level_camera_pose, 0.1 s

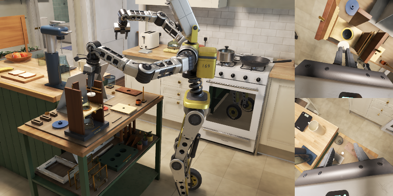R -189 354 1999, -14 82 55, 97 0 24, 60. L -300 496 1368, -16 99 5, 26 -1 97, 11. Base. Camera 804, 0 38 92, 100 -1 0
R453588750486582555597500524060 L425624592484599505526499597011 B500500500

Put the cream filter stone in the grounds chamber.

L417627597483598505526500597000
